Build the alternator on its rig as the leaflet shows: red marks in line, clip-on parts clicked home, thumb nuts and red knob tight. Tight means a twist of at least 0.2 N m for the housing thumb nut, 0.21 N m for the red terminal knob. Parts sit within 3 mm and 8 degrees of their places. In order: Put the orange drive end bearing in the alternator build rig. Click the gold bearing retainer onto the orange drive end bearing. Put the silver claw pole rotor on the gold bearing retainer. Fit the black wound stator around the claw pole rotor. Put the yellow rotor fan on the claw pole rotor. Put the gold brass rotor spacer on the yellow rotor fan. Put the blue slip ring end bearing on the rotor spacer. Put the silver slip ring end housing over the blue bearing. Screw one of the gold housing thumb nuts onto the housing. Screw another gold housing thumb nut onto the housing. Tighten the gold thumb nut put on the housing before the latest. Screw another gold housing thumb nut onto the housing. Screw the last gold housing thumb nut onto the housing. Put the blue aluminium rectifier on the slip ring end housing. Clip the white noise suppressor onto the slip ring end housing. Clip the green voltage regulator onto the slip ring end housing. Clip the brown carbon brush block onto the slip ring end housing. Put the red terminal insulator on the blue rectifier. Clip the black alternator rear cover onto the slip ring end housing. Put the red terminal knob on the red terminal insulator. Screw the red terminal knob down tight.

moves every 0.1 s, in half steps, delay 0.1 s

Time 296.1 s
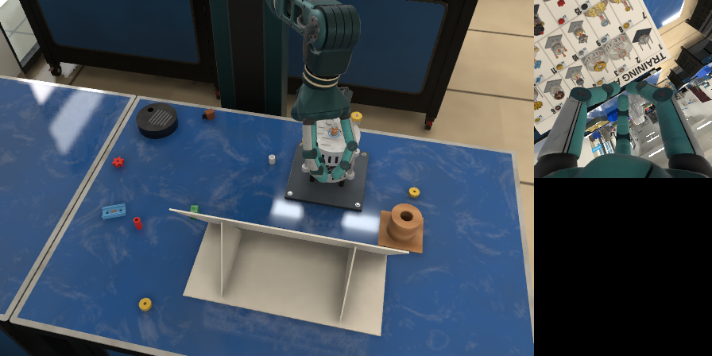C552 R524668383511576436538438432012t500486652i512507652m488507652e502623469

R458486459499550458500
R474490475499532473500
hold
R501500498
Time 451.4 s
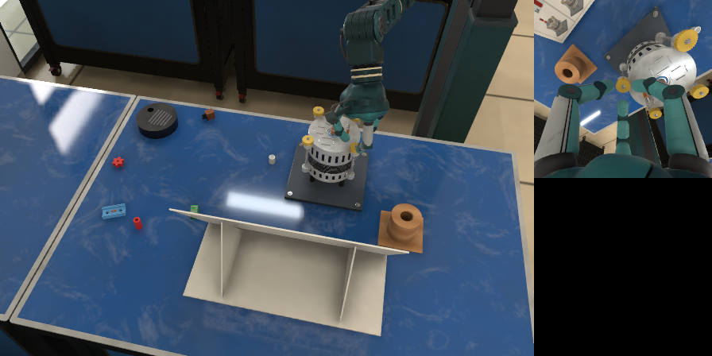C552 R547698431500600500487500599034t500475651i522513651m478513651e574653507

R500440500t500498501m498501501
R500458500
R500480500t500499500
hold
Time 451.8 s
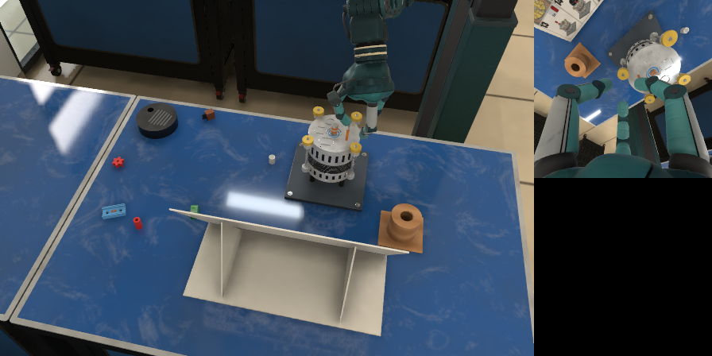C552 R547687431500600500487500599039t500473652i525514652m476514652e573651505

hold
hold
B504500500
B511500500
R497500501 B520500500
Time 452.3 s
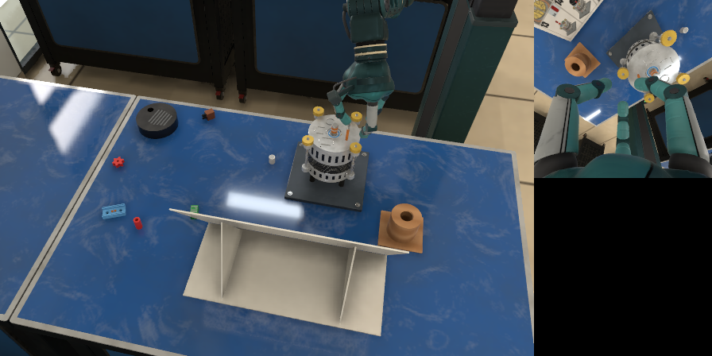C552 R547687431500600500487500599040t500472652i525514652m476514652e572651505

B528500500
B535500500
B542500500
B549500500
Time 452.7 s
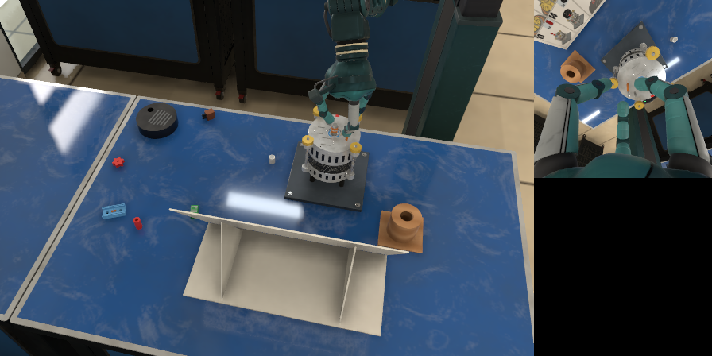C552 R536687432500600500487500599040t500472652i525514652m476514652e562651506

B555500499
B560500499
B564500499
B567500500
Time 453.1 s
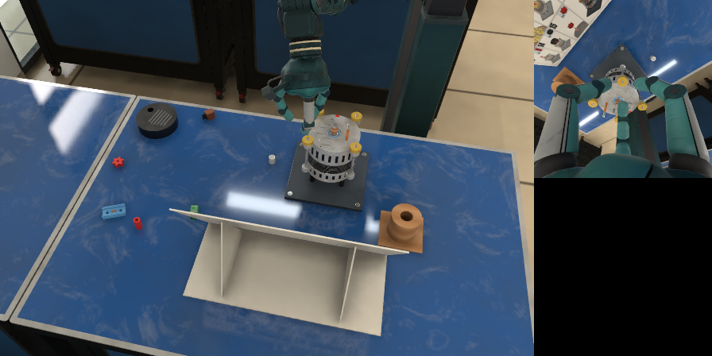C552 R517687434500600500487500599040t500472652i525514652m476514652e539651508

B571500500
B573500500
B573500500
B573500500
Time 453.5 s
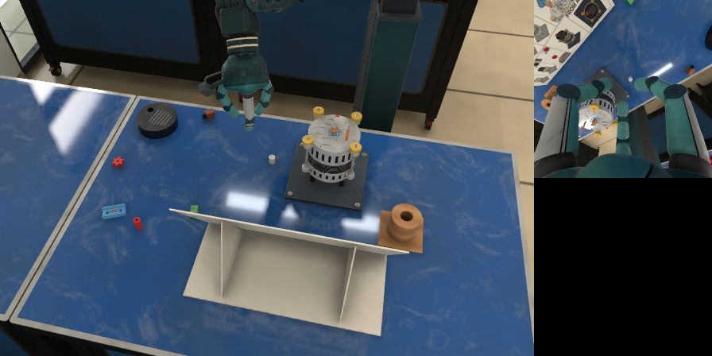C552 R484687438500600500487500599040t500472652i525514652m476514652e510651511

B572500499
B570500499
B567500500
B563500500
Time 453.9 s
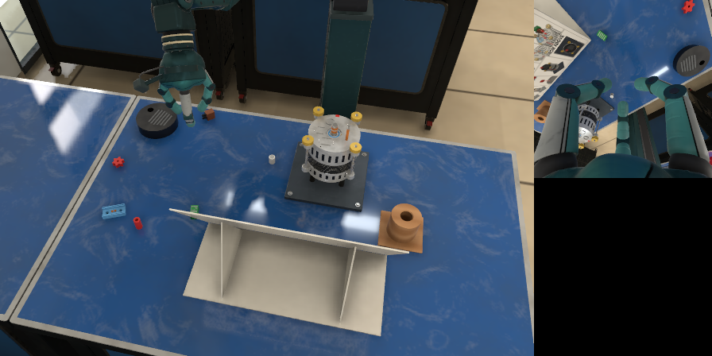C552 R457687441500600500487500599040t500472652i525514652m476514652e479651515

B559500500
B553500499
B547500500
B540500500
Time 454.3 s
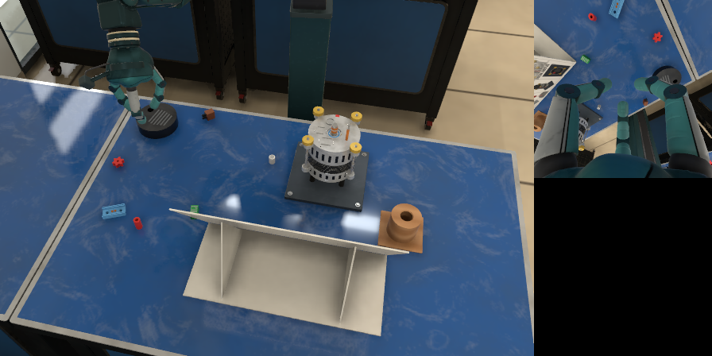C552 R428687444500600500487500599040t500472652i525514652m476514652e454651517

B534500500
B526500500
B517500500
B509500500
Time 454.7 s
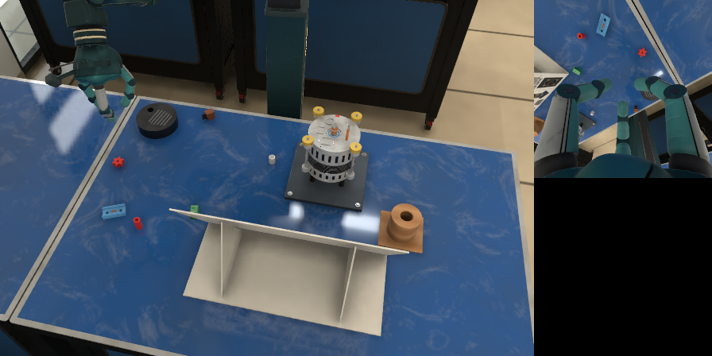C552 R413687446500600500487500599040t500472652i525514652m476514652e439651519

B503500503
B500500511
B499500525
R501500498 B500500538
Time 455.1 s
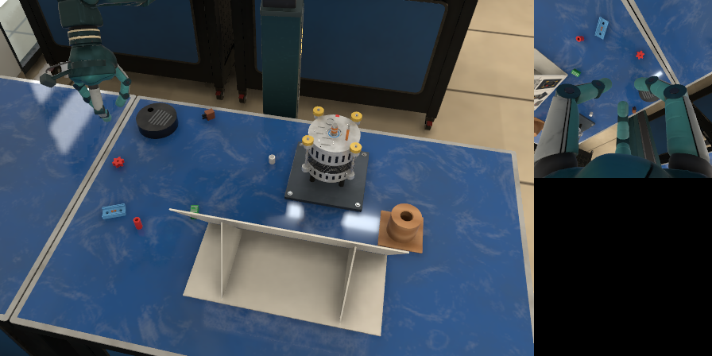C552 R411687446500600500487500599040t500472652i525514652m476514652e437651519

R501500498 B500500550
B500500560
B500500568
R503500499 B500500573
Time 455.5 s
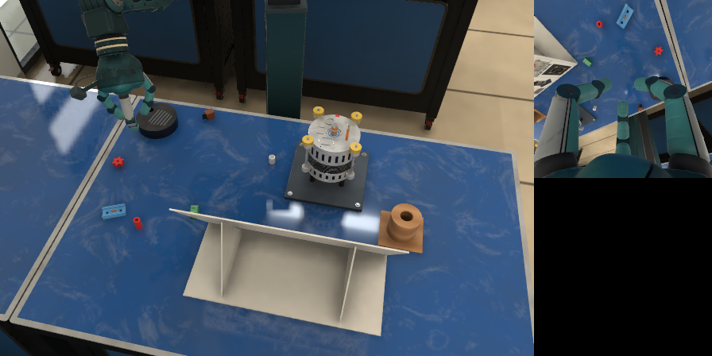C552 R429687437500600500473500596040t500472652i525514652m476514652e444651513

B500500577
B500500578
B500500578
R500500500 B500500575
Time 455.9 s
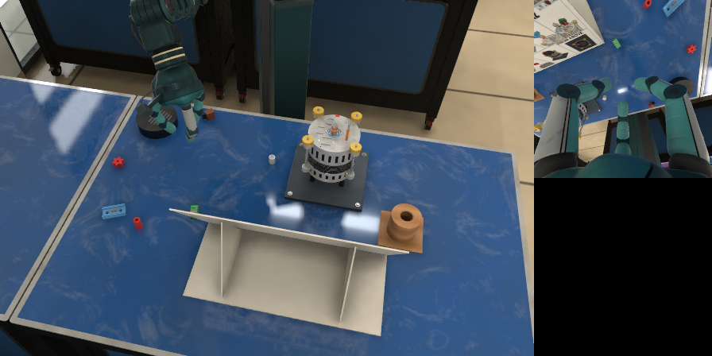C552 R455687429500600500455500589040t500472652i525514652m476514652e457650506

B500500569
B500500561
B500500552
B500500541
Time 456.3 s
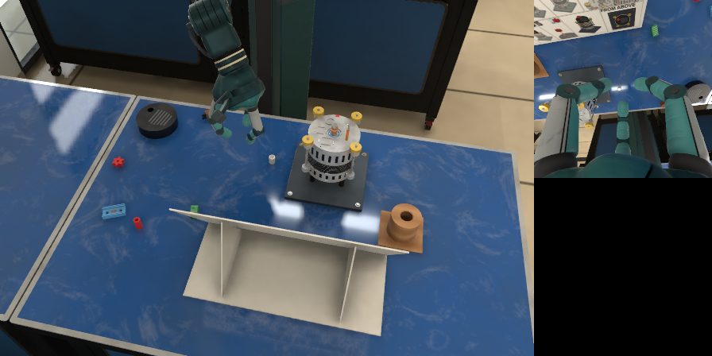C552 R488687427500600500435500576040t500472652i525514652m476514652e469650502

R496500502 B500500529
B500500515
R496500499
hold
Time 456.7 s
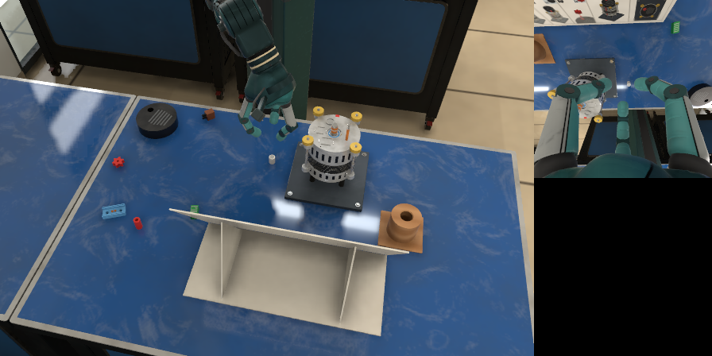C552 R500687428500600500429500570040t500472652i525514652m476514652e475651502

hold
hold
hold
R475504498500504500500t500497500i502501500m497502500
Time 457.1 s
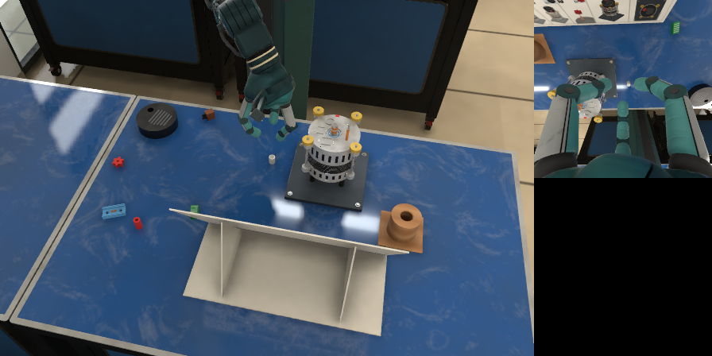C552 R500687428500600500429500570040t500472652i525514652m476514652e475651502

R443508495500510500500t500492500i507504500m493504500
R411514493500516500500
R391518489500520500500
R381518487500520500500m498501500
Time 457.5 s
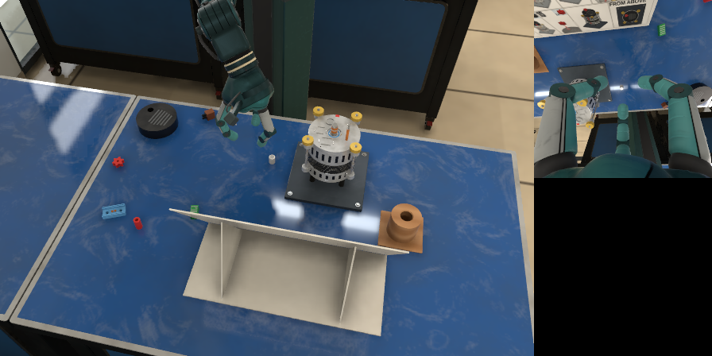C552 R486689427500600500435500576053t500465652i530518652m470517653e470652503

R380518489500520500500
R380520489500522500500
R380520489499522502500
R380518489499522502500
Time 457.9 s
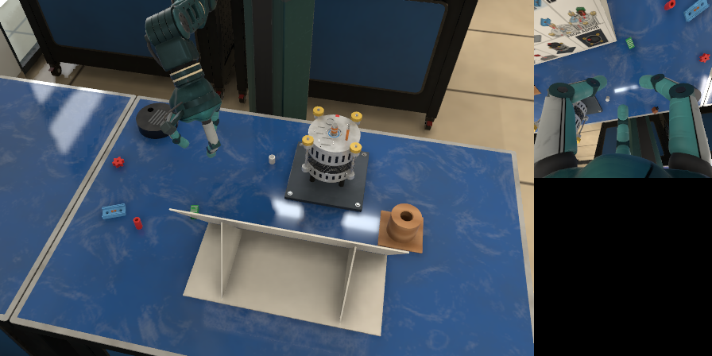C552 R464693425501600500446500584056t500464652i531518652m469518653e460652503

R381518487499520502500
R379518486500520500500
R380518489500522500500
R380518489499522502500
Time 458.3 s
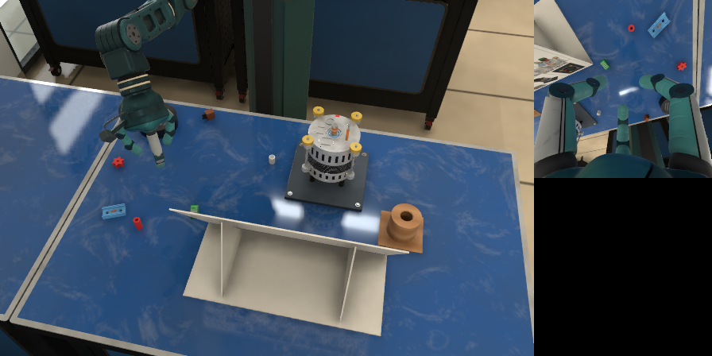C552 R435697422501600500461500592056t500464652i531518652m469518653e449649501

R384518489501520503500
R396516490499518502500
R415512491499516502500
R438508495499512502500
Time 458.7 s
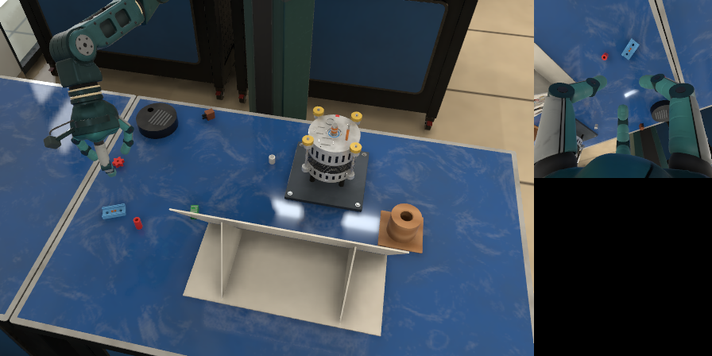C552 R412701420501600500475500597056t500464652i531518652m469518653e437642497

R459504496499508502500
R479504498
hold
hold
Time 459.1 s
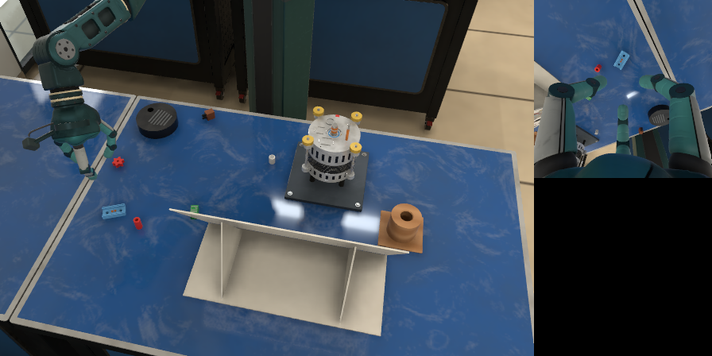C552 R404702420500600500480500598056t500464652i531518652m469518653e432636495

hold
hold
hold
R501500498
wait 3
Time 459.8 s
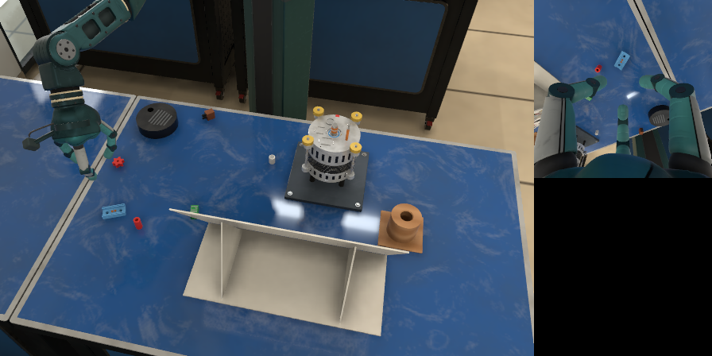C552 R404702420500600500480500598056t500464652i531518652m469518653e432636495

R500502500
R500512500e500512500
R500524500e500526500
R500538500e500538500
R500548500e498540499
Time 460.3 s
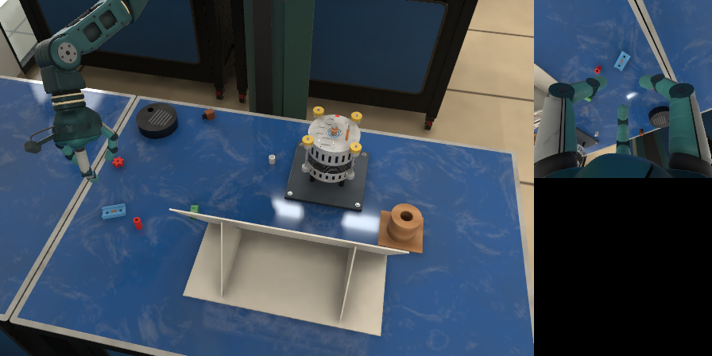C552 R404704420500600500480500598056t500464652i531518652m469518653e432639495

R500552500e498540499
R500546500e498540499
R500540500e500540500
R500540500e500540500
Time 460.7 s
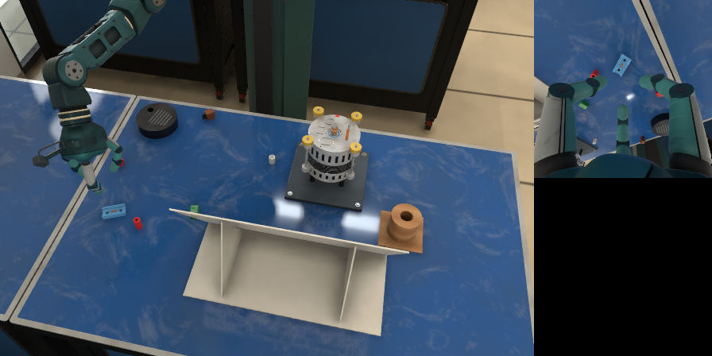C552 R404715420500600500480500598056t500464652i531518652m469518653e432647494

R500538500e500540500
R500540500e500540500
R500540500e500540500
R500540500e500540500
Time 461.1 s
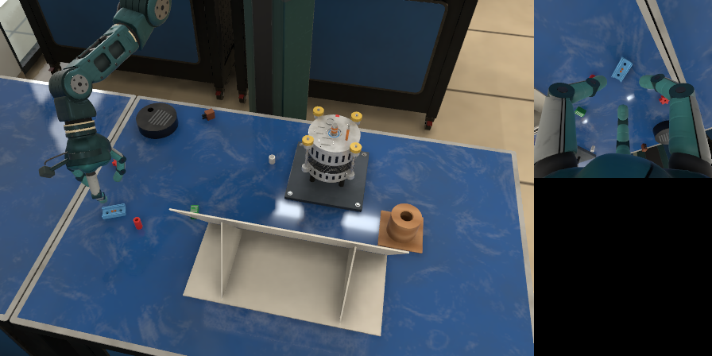C552 R404723420500600500480500598056t500464652i531518652m469518653e432655494

R500538500e500542500
R500538500e500542500
R500540500e500542500
R500542500e500542500
